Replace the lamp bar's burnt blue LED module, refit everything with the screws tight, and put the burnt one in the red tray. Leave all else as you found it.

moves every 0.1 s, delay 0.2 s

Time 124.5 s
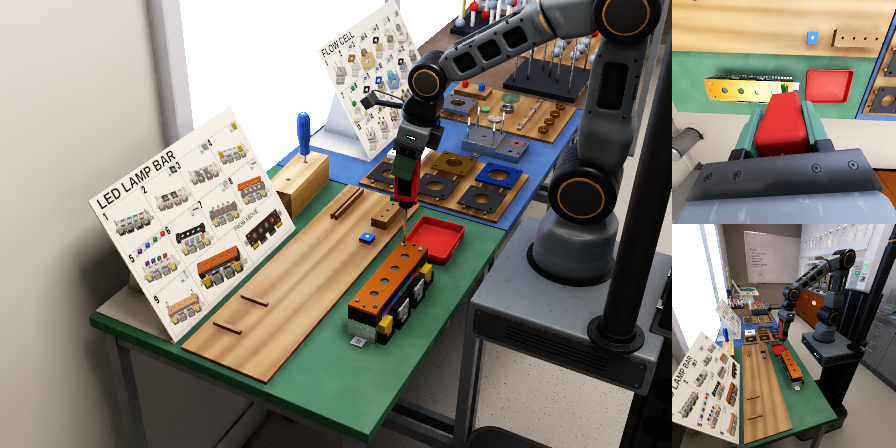C534 R529696582480598506528500596042e608606552

hold
R501509500
hold
R500509500
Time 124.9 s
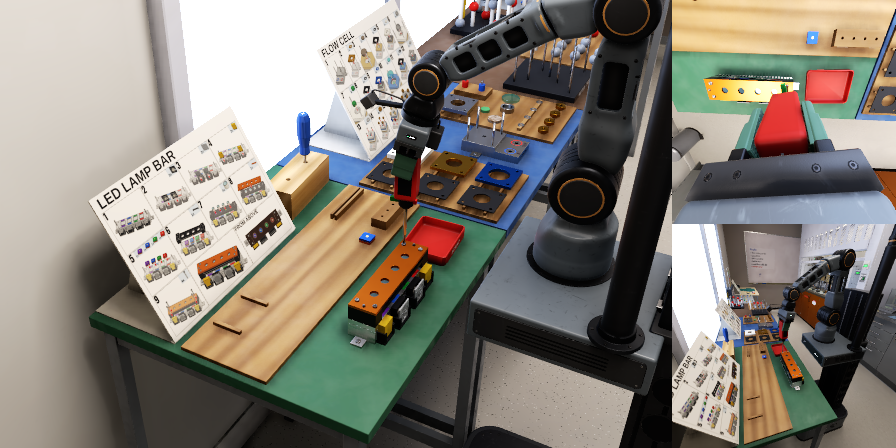C534 R529696582480598506528500596042e608606552

hold
hold
hold
hold
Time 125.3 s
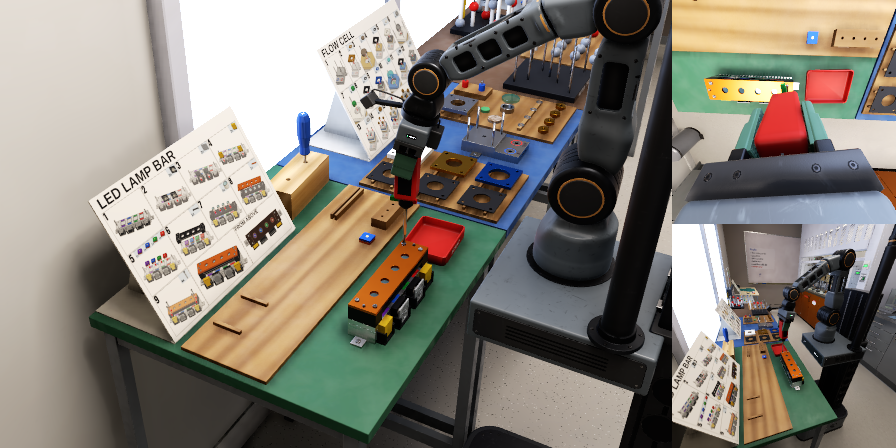C534 R529696582480598506528500596042e609606552

R500509500
hold
hold
hold
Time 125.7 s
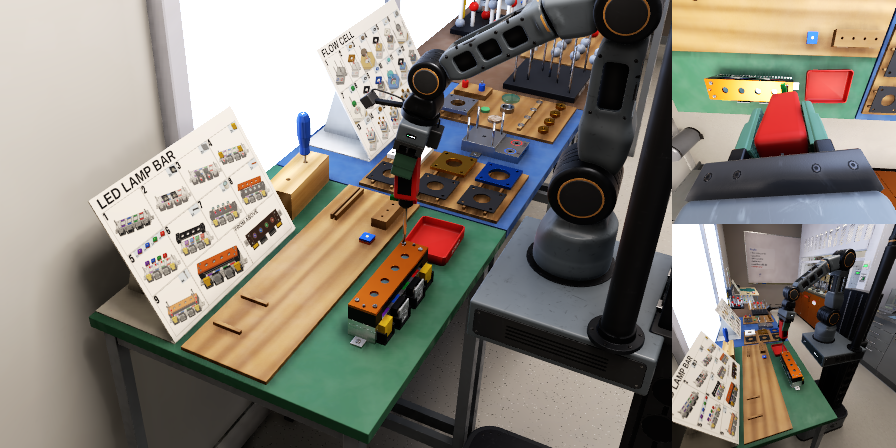C534 R529696582480598506528500596042e609606552

hold
hold
hold
R500509500
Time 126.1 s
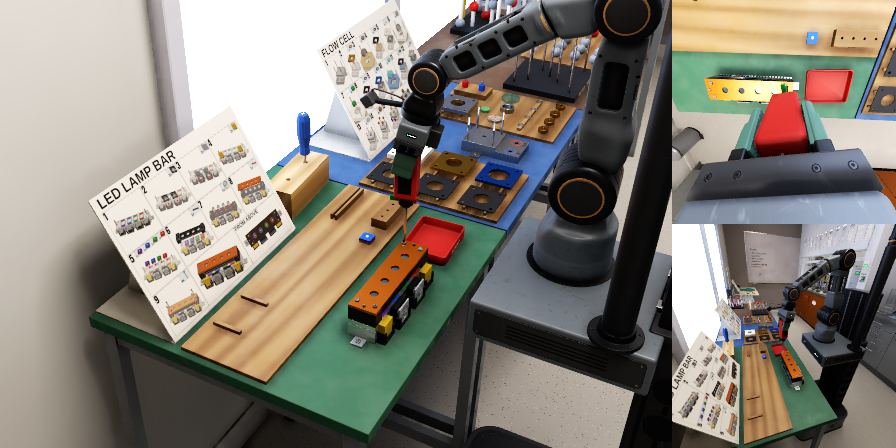C534 R529695582480598506528500596042e609606552

hold
hold
hold
hold
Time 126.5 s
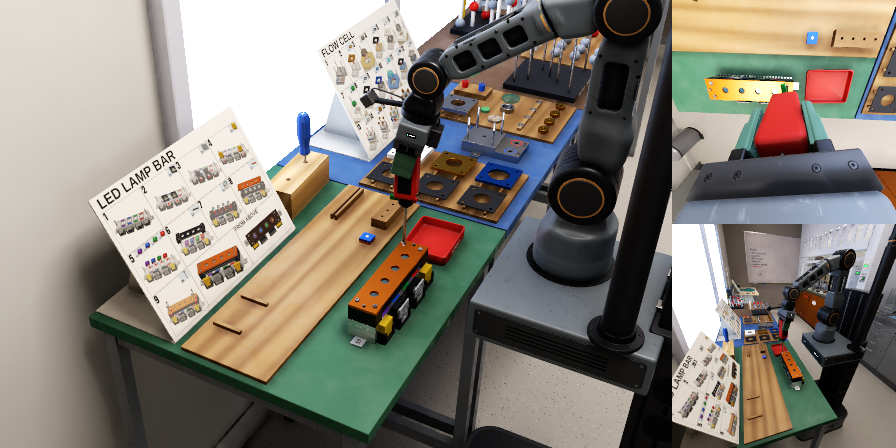C534 R529695582480598506528500596042e609606552

hold
hold
hold
R501508500
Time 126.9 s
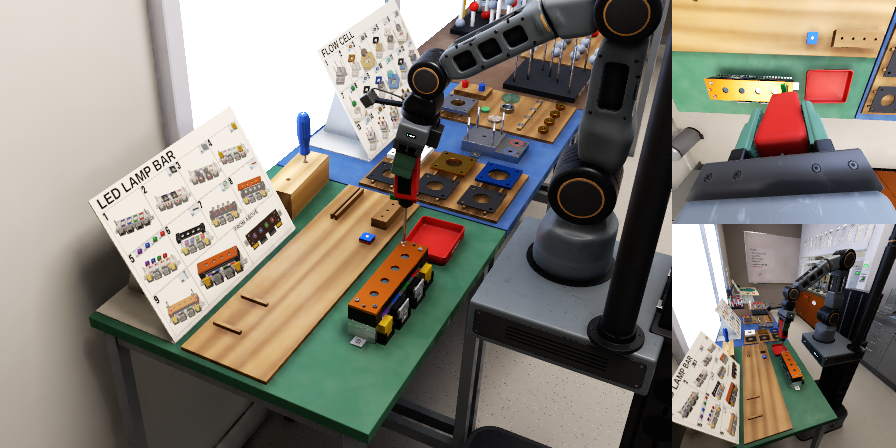C534 R529695582480598505528500596042e609606552

hold
R500507500
R500501500
R502495499
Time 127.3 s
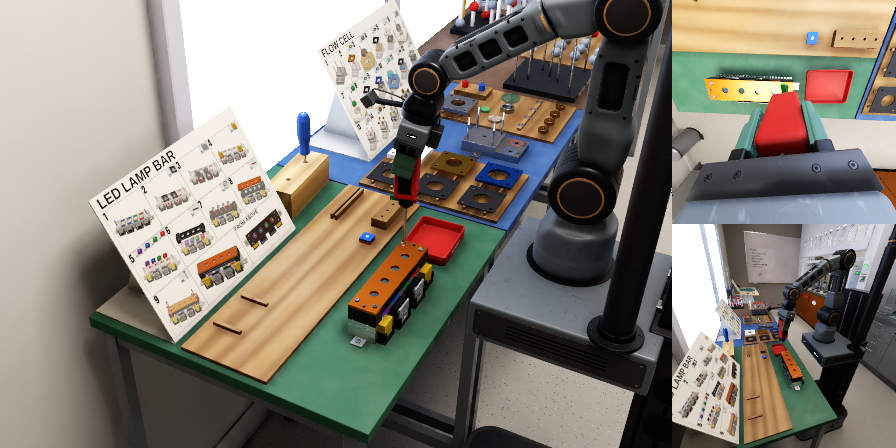C534 R529695582480598506528500596042e609606551

R507492496500501499500
R514492493
R518496490500501500500
R518498490500501500500
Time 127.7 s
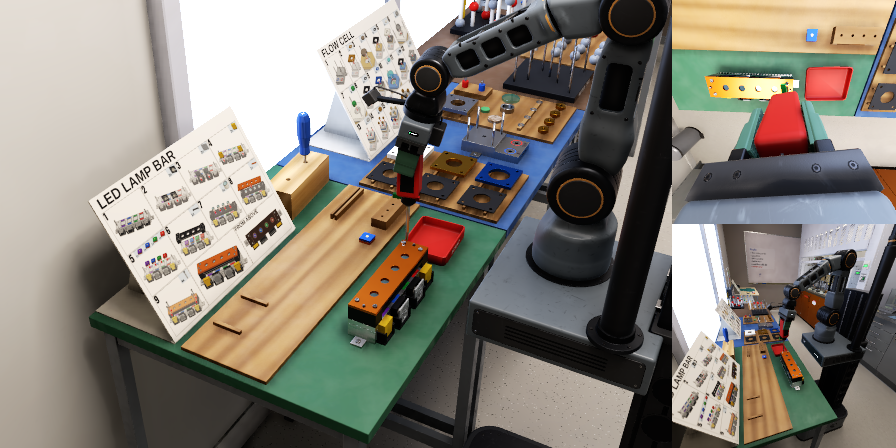C534 R531694581481598506529500596042e611606551

R512499494
hold
hold
hold
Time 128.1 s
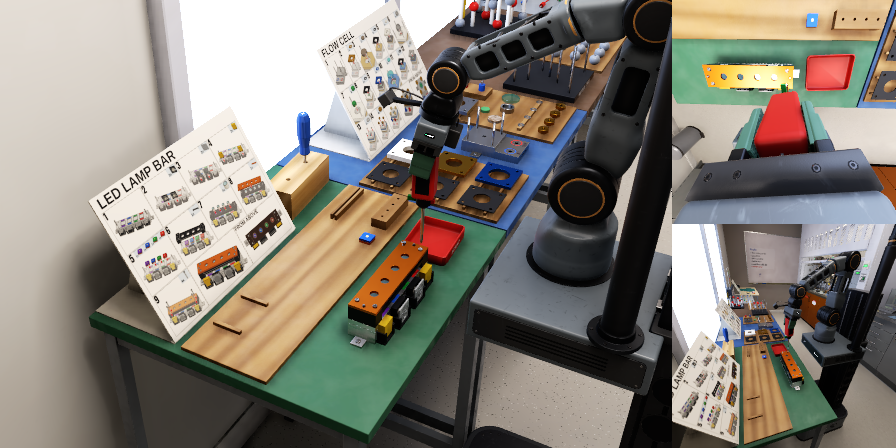C534 R537693578481598506529500596042e619607548

R500505499
R499510499
R498510499
R499507500
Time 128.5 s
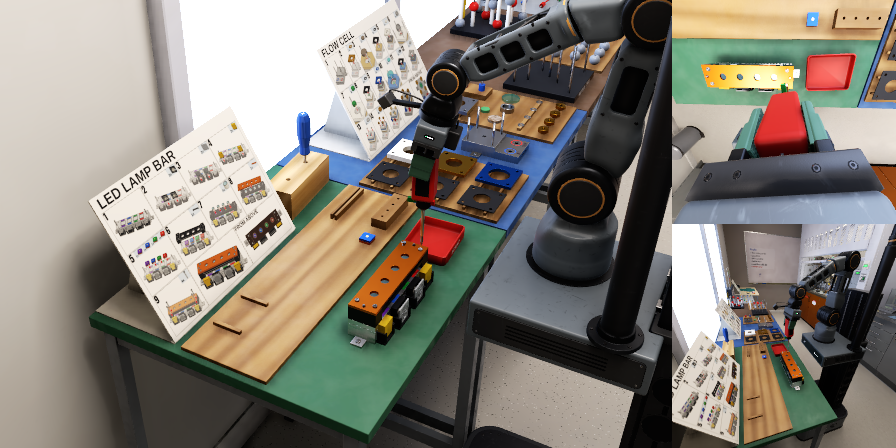C534 R537695578481598506530500596042e618607548

R500507500
R500509500
R500509500
R500509500499500500500
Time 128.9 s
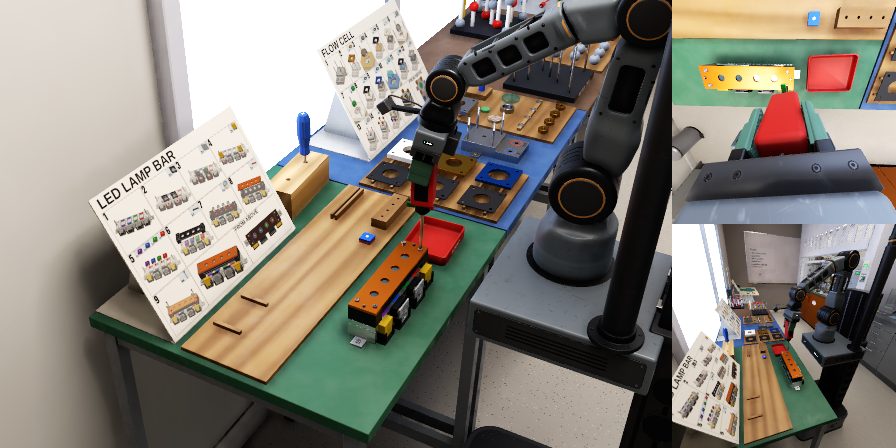C534 R537696578481598506530500596042e616607549

hold
hold
hold
hold
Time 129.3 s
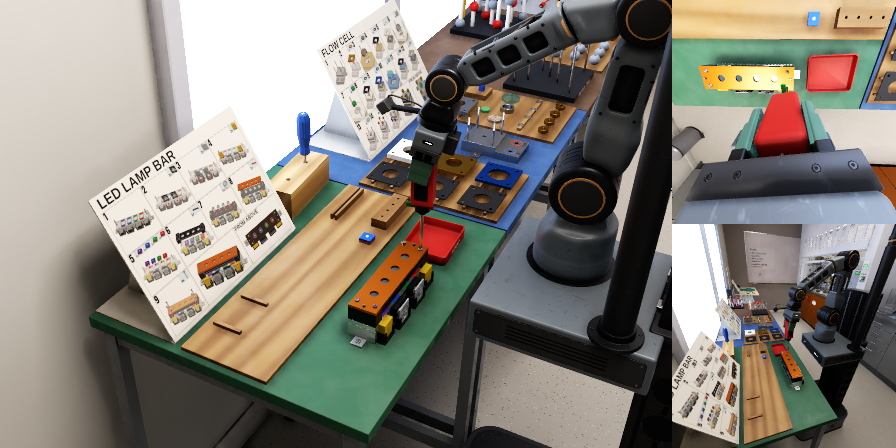C534 R536696578481598506530500595042e616607549

R500509500
hold
hold
hold
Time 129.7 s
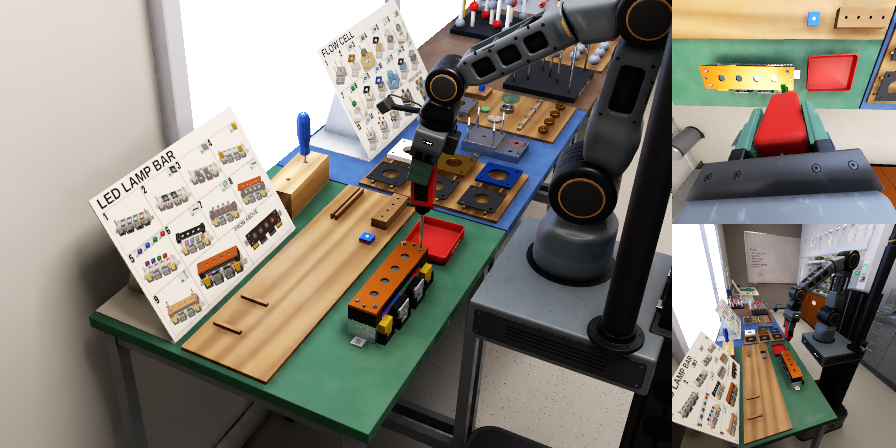C534 R536696578481598506530500595042e616607549

hold
R500509500
hold
hold
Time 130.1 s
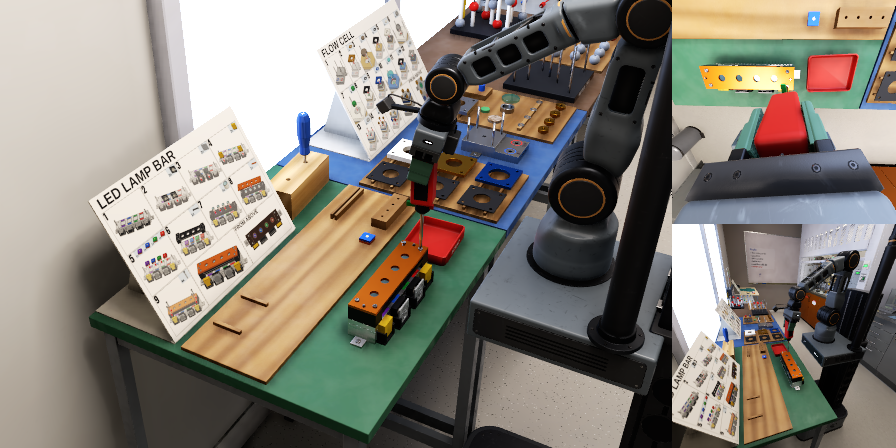C534 R536696578481598506530500595042e616607549

hold
R500509499500500500500
hold
hold
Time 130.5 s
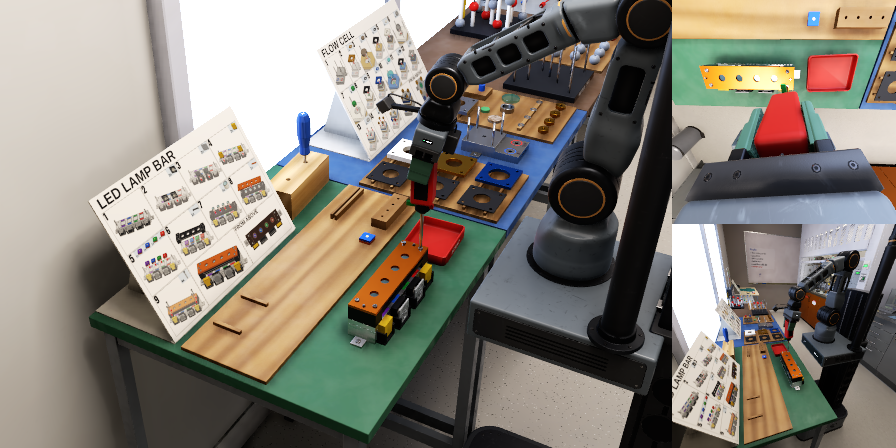C534 R536696578481598506530500595042e616607549

hold
hold
R500509500
hold
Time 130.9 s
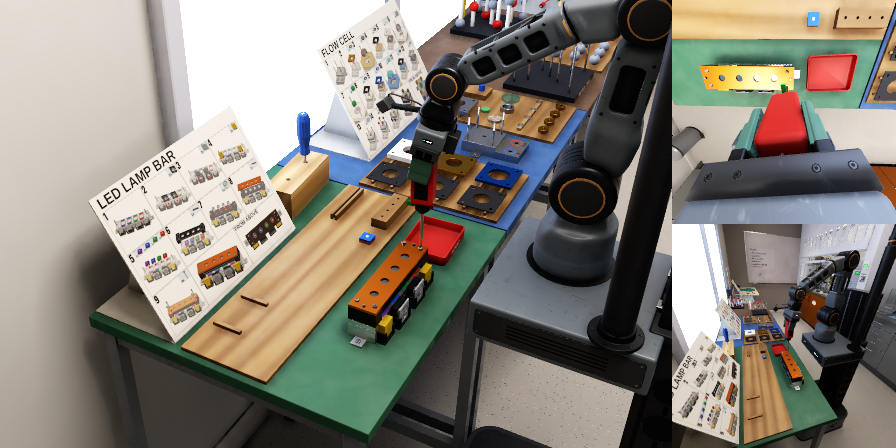C534 R536696578481598506530500595042e617607549

hold
hold
hold
hold
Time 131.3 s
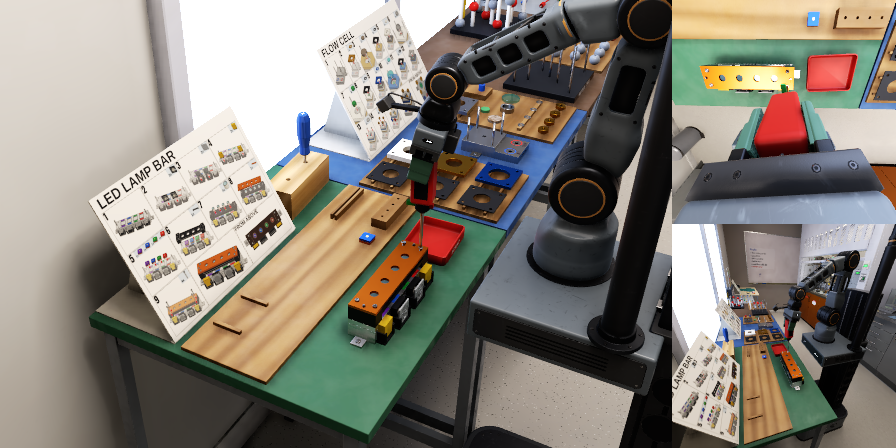C534 R536695578481598506530500595042e617607549

hold
R500509500
hold
hold
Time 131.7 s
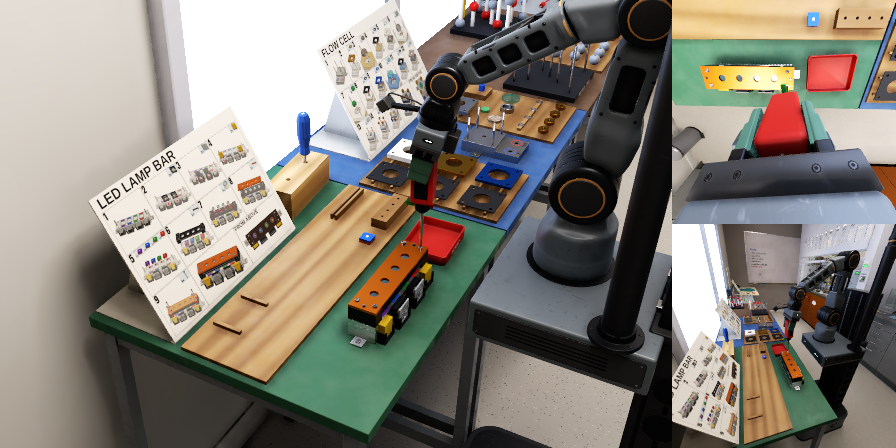C534 R536695578481598506530500595042e617607549

hold
R500508500
R500502500
R499496498
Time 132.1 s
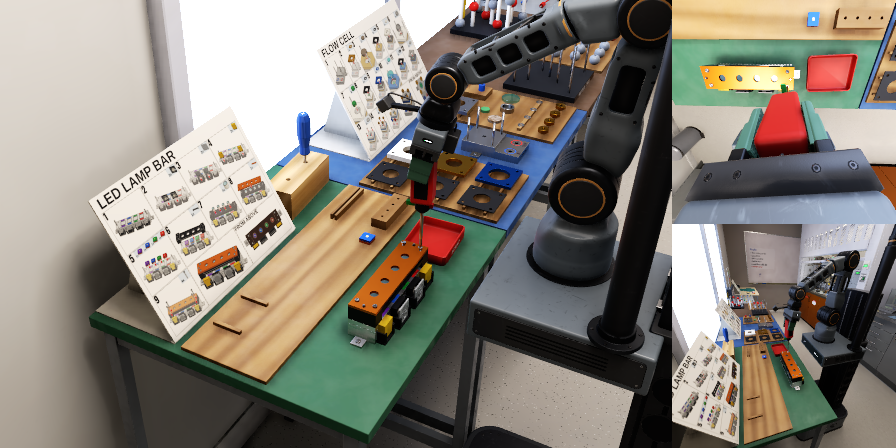C534 R536695578481598506530500595042e617607549

R493490490500502500500
R485486481500504500500
R475488469500505501500
R468492461500506501500
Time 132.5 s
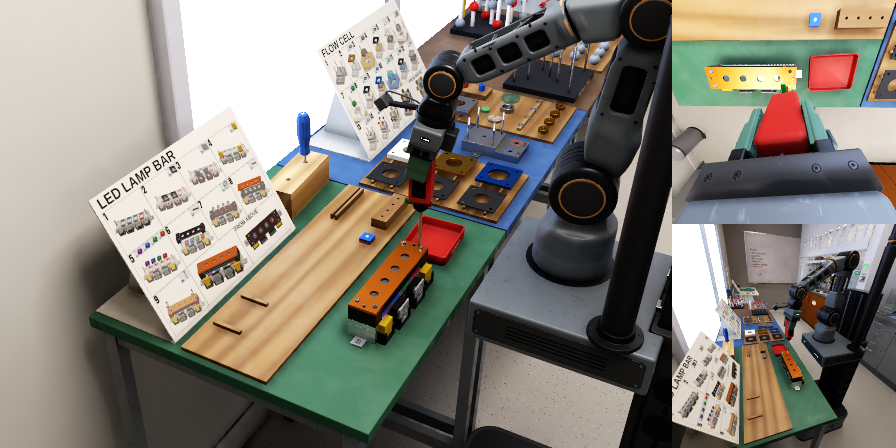C534 R534693575482598507532500595042e617607549

R464495456500507501500
R463498455499508501500
R464502455499508501500
R465504457499507500500
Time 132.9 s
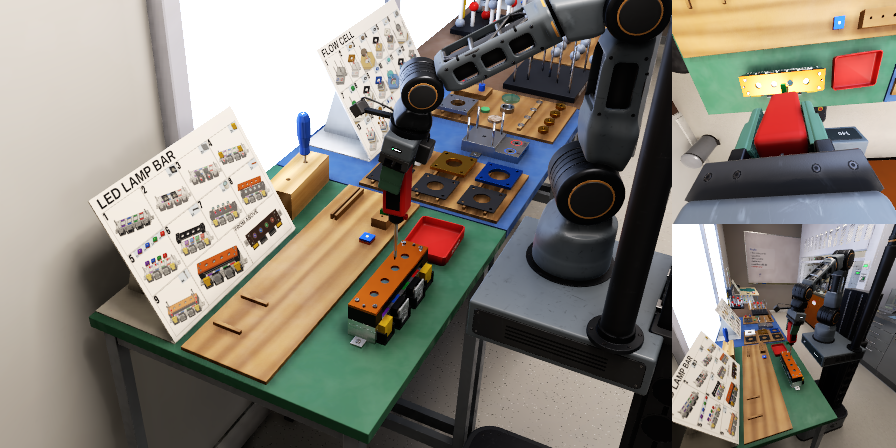C534 R521690558482598509541499591042e610606553

R471505464500506500500
R479505473500505501500
R489503486
hold
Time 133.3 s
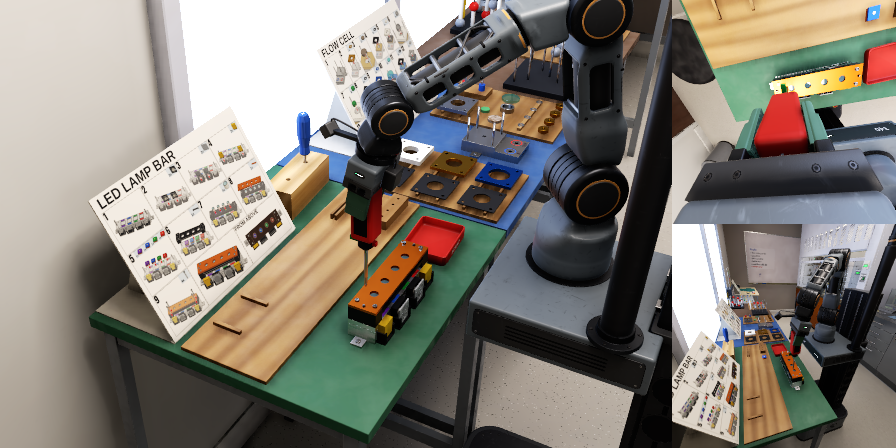C534 R508693541483598511550499587042e595607551

R500499500
hold
R500500500
R499505500
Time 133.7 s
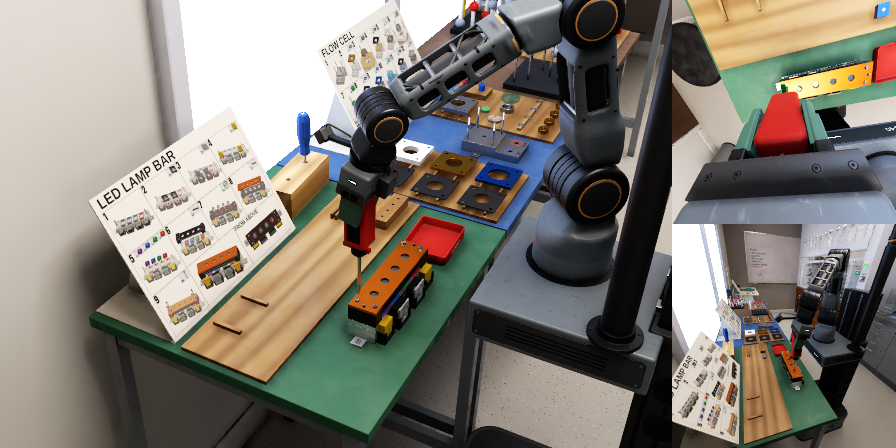C534 R507693539482598511551500586042e591607550

R498510500
R498510500
R499507500
R500506500
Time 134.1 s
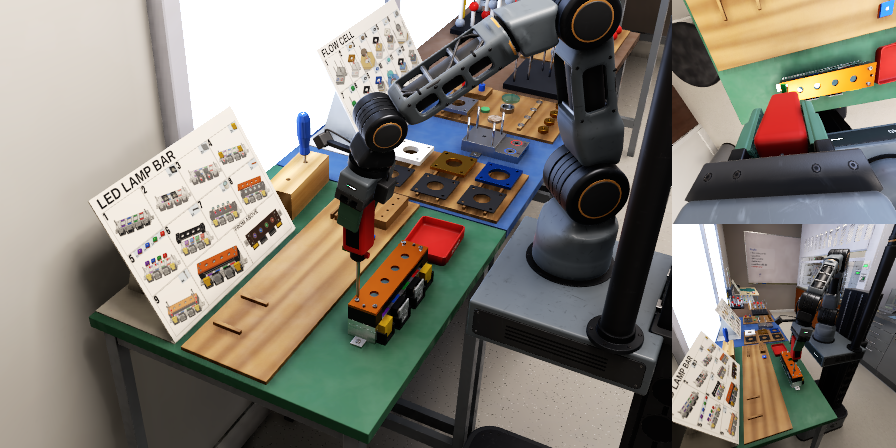C534 R506696539482598511551500586042e590608549

R500509500
hold
R500510501
hold
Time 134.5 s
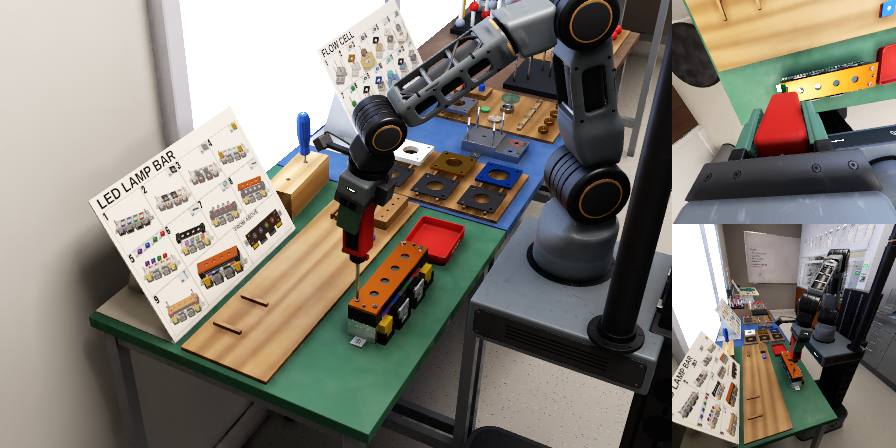C534 R506697539482598511551500586042e589608549

hold
hold
R500510500
hold
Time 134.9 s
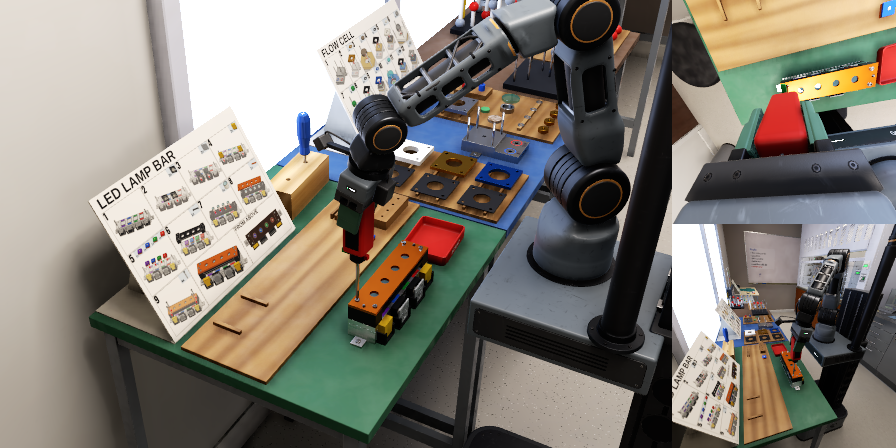C534 R506696539482598511551500586042e589608549

hold
R500510501
hold
hold
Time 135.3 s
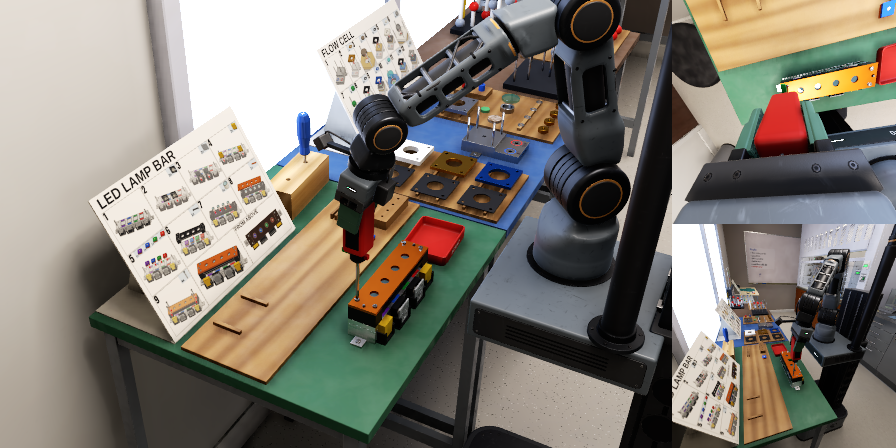C534 R506696539482598511551500586042e589608549

hold
R499510501
hold
hold
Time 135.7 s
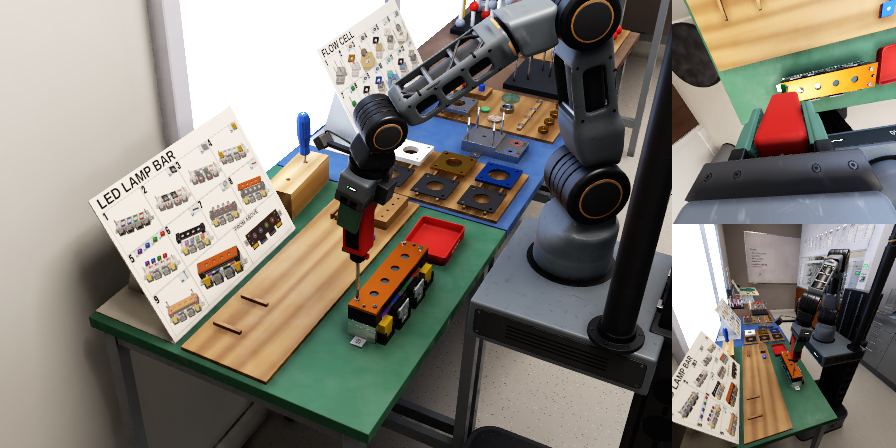C534 R506696539482598511551500586042e589608549

R500510500
hold
hold
R500510501
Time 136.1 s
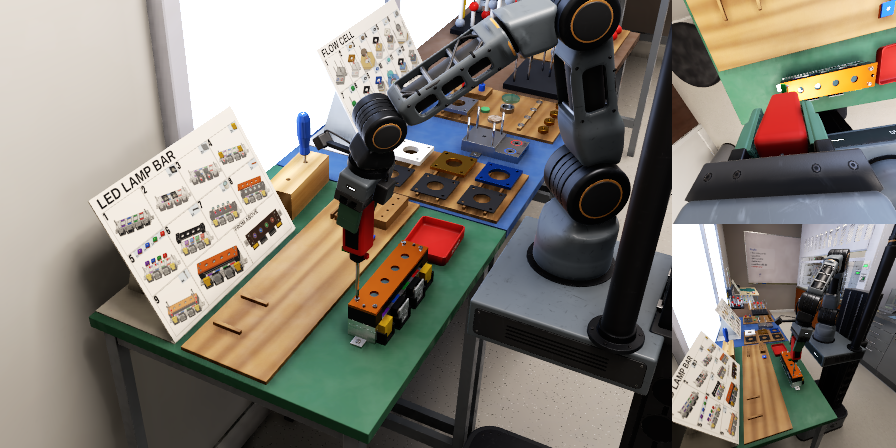C534 R506696539482598511551500586042e589608549

hold
hold
hold
hold
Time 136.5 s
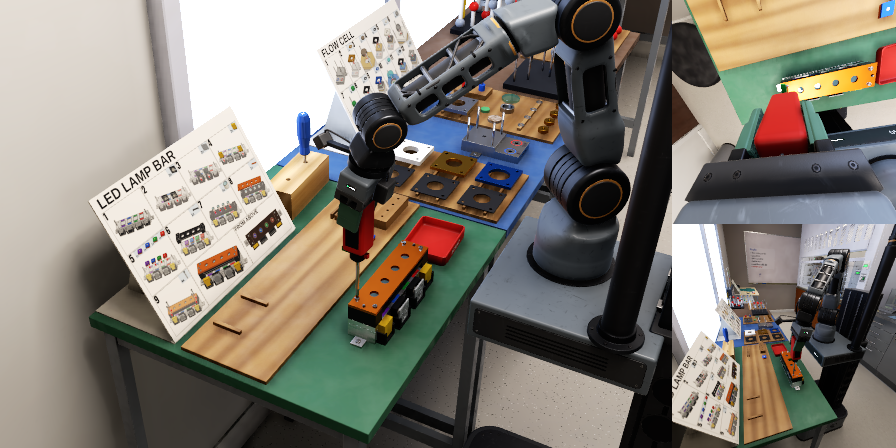C534 R506696539482598511551500586042e589608549

hold
R500510501
hold
hold
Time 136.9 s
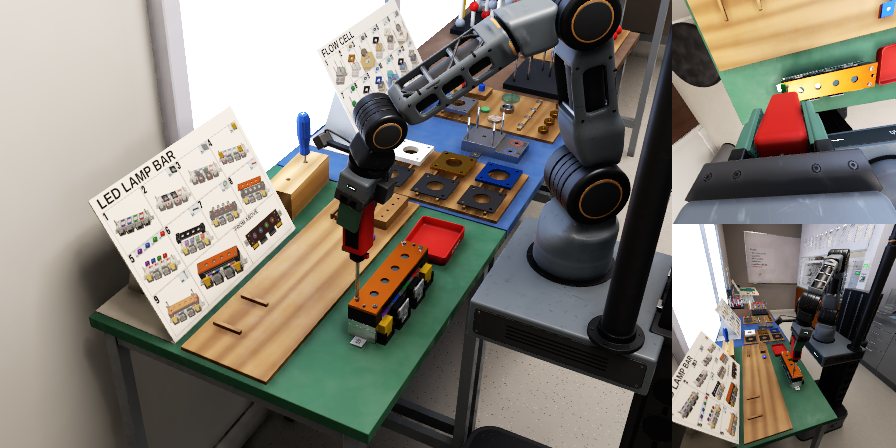C534 R506696539482598511551500586042e589608549

hold
hold
hold
hold
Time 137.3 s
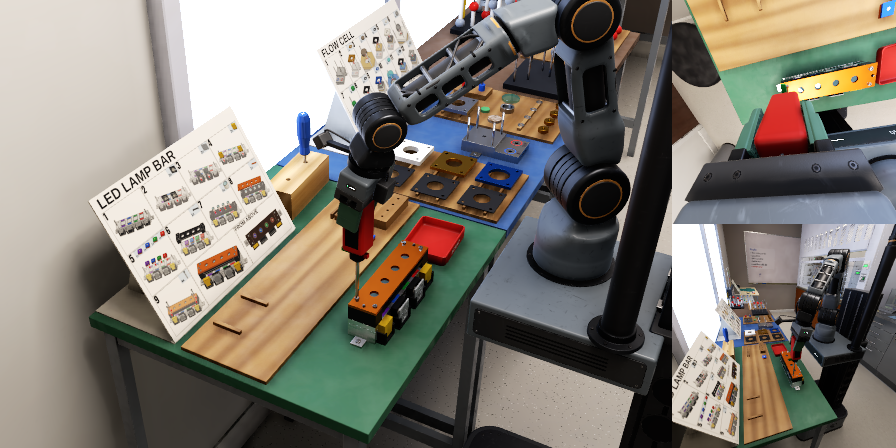C534 R506696539482598510551500586042e589608549

R500508500
R500503501
R501497500
R507494497
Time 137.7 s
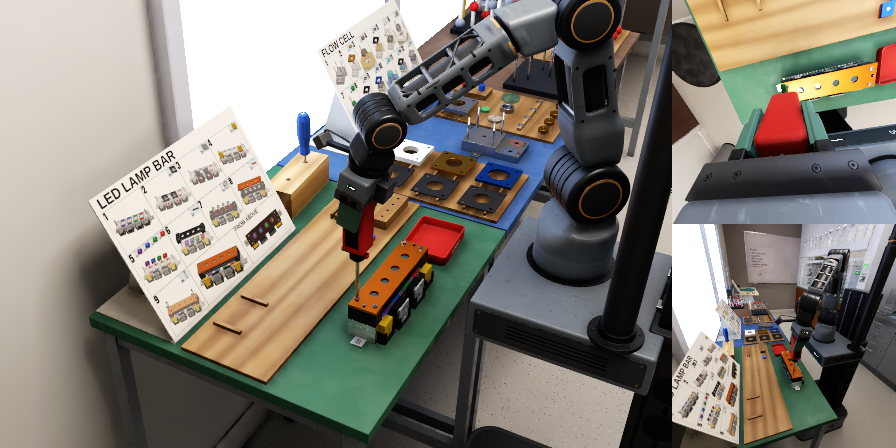C534 R506696539482598511551500586042e589608549

R514492493
R518495491
R518498490
R511499494500501500500
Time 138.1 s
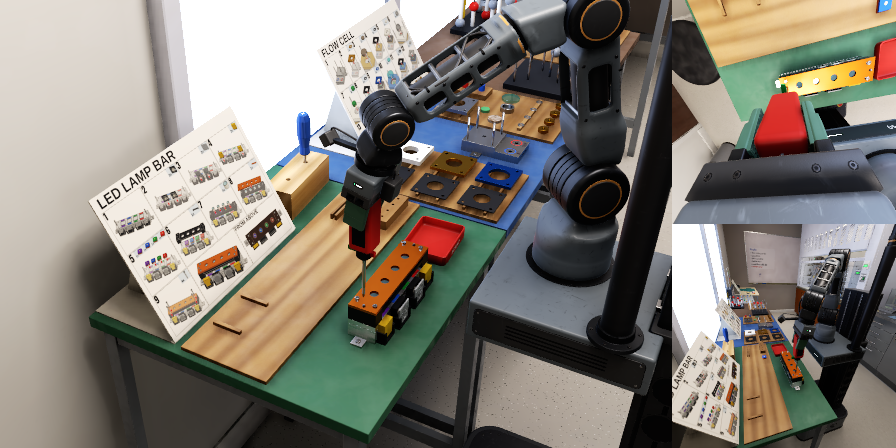C534 R510694537482598511551500586042e593607550

R504499498
hold
R500500500
R501500500
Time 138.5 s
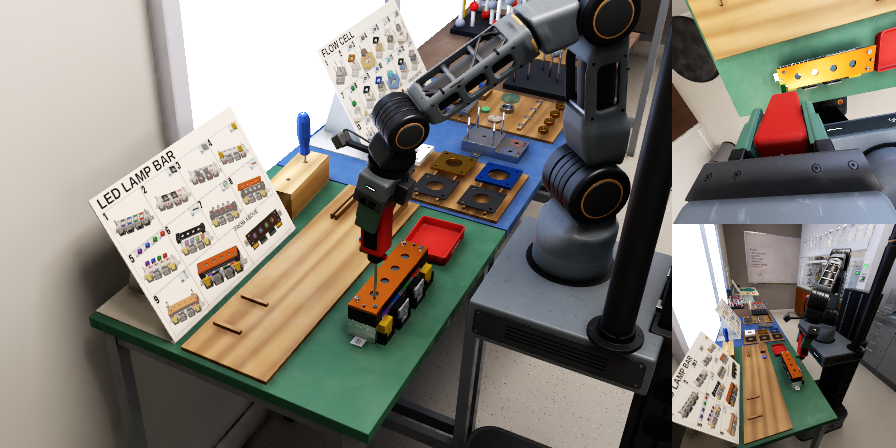C534 R514693535482598511552500586042e597607550

R501504499
R501509499
R501510499
R500508499
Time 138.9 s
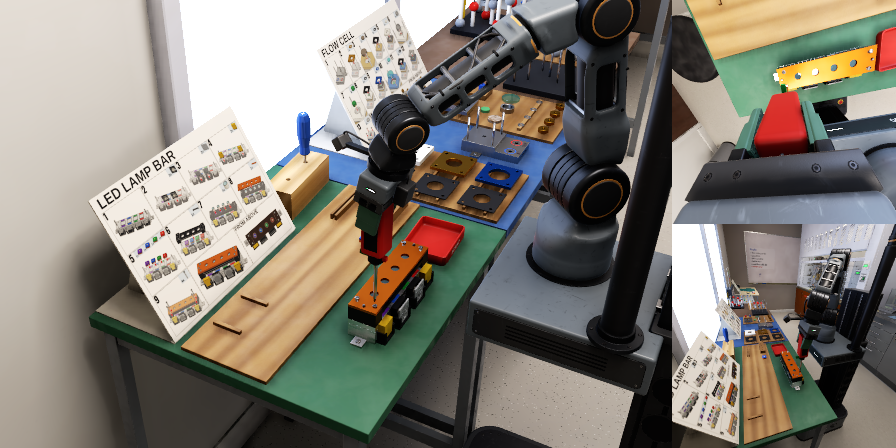C534 R514695535482598511552500586042e596607550

R500507500
R500510500
hold
hold
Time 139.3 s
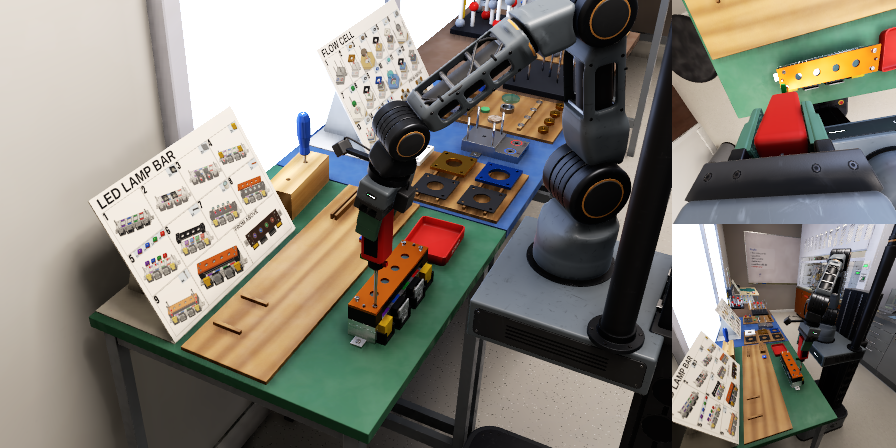C534 R514697534482598511552500586042e595607550

hold
hold
hold
hold
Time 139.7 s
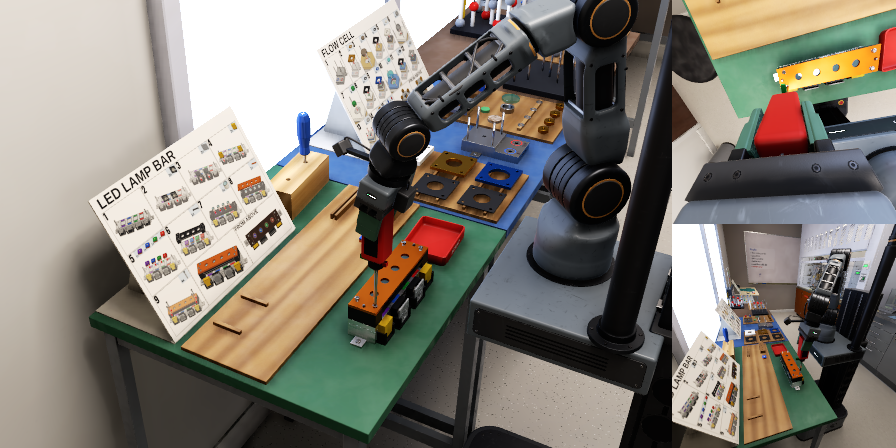C534 R514697534482598511551500586042e595607550

hold
hold
hold
hold
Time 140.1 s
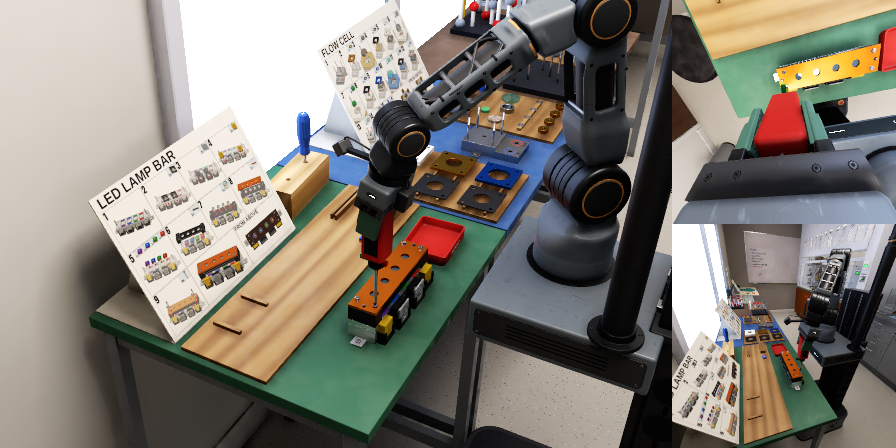C534 R514697534482598511551500586042e595607550

hold
R500510501
hold
R500510501
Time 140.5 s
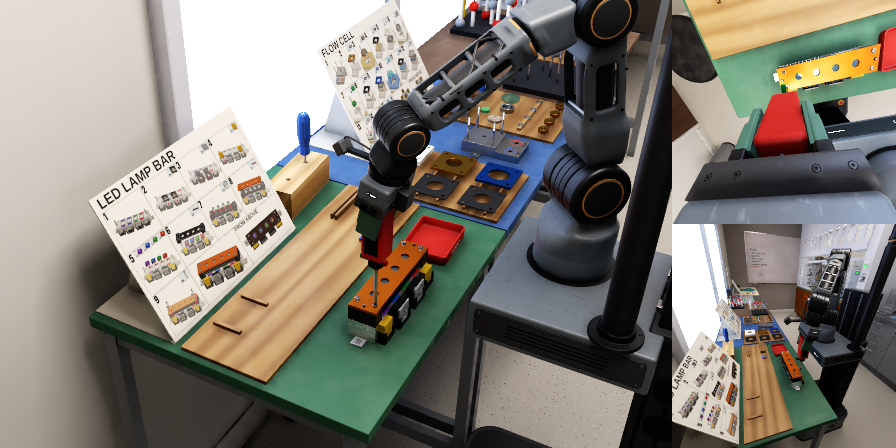C534 R514696534482598511551500586042e595607550

hold
R499510500
hold
hold
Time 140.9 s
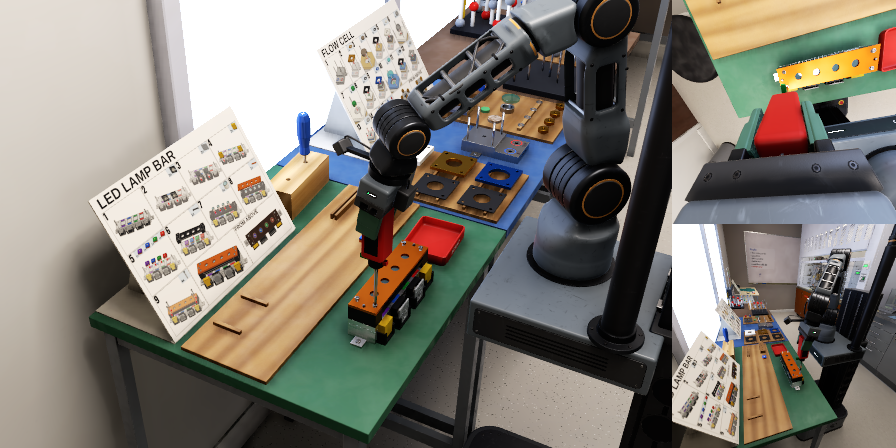C534 R514696534482598511551500586042e595607550

R500510501
hold
hold
hold
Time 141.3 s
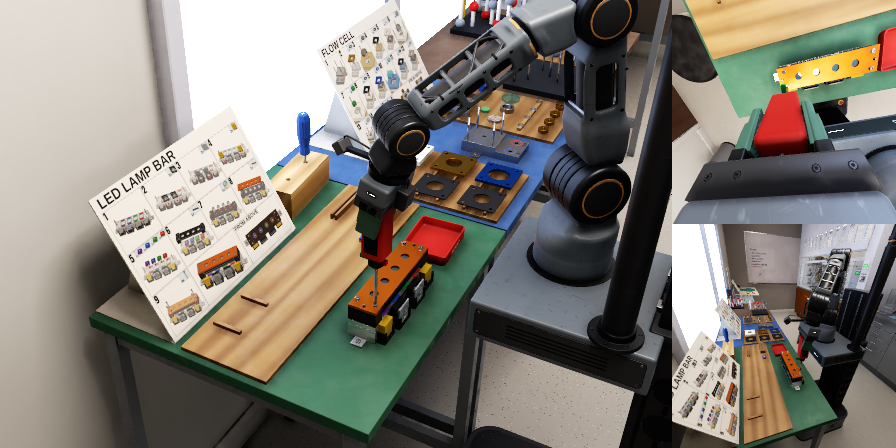C534 R514696534482598511551500586042e595607550

R500510500
hold
hold
R500510501
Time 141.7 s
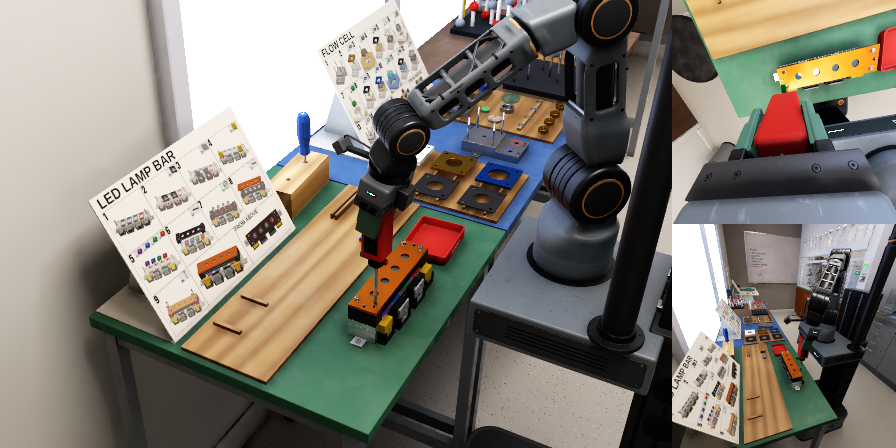C534 R514696534482598511551500586042e595607550

hold
hold
hold
hold
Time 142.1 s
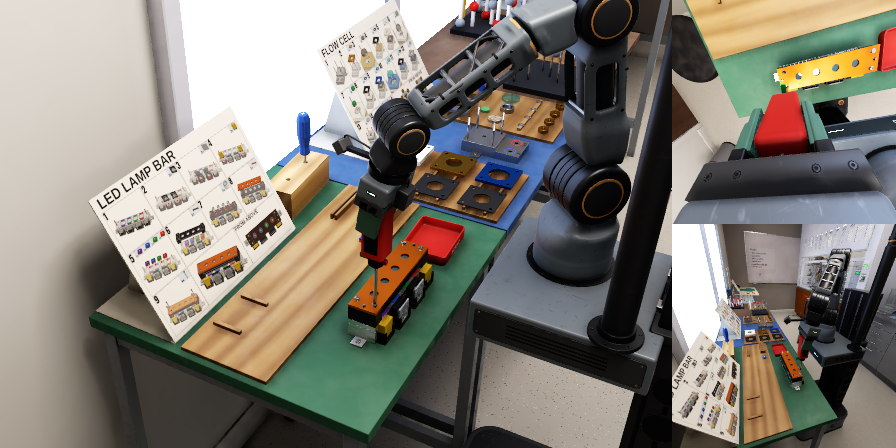C534 R514696534482598511551500586042e596607550

R500501501
R499492502
R496488509
R493487519
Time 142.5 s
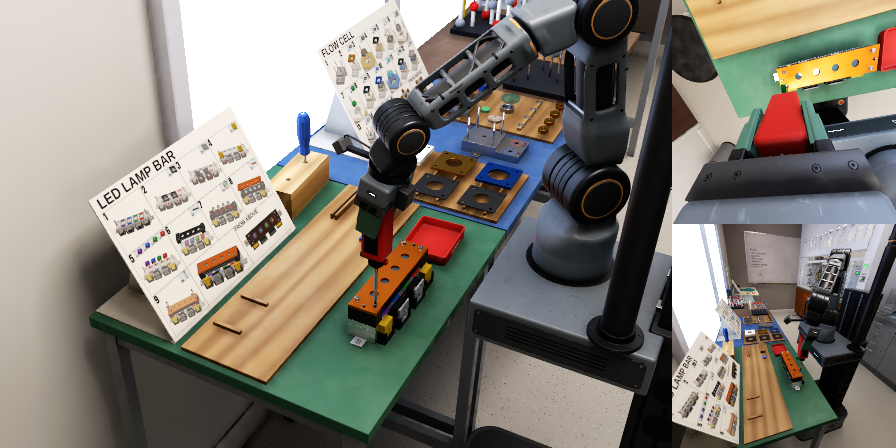C534 R514696535482598511551500586042e596607550

R488492532
R483494543
R482496548
R482496549
